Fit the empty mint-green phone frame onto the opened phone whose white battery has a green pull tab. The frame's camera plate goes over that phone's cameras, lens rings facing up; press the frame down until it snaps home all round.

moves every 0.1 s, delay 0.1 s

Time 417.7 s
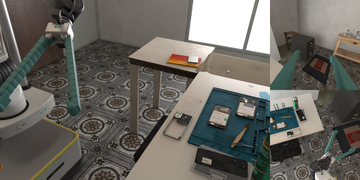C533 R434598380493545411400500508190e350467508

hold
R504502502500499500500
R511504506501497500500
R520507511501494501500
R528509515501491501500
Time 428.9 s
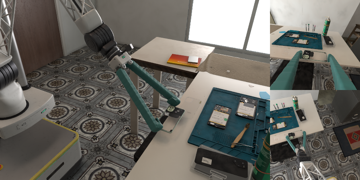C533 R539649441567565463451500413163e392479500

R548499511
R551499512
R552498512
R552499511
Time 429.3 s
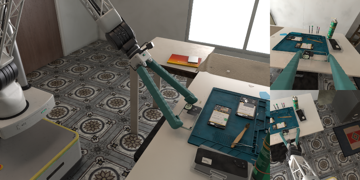C533 R560649445566565462451499413163e404484501

R551498512
R548498511
R544498510500500499500
R537499508
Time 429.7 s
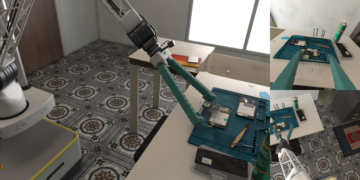C533 R581649450566565462451499413163e417491503

R530501507
R522503505500499498500
R515506503
R508506501
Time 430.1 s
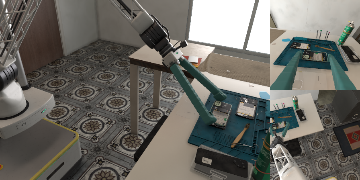C533 R592650453566565462451500413163e426496505

R503506501
R500505500
hold
hold
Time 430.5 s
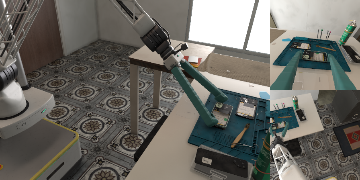C533 R594653453567564463451500413163e429498504

R500500500
hold
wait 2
R499500500
R499501500
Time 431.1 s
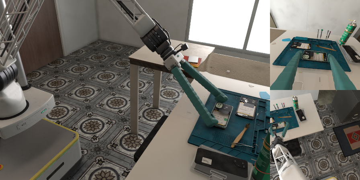C533 R594653453567564463451500413163e429498504

R499503500
R500504500
R500503500
R500502500
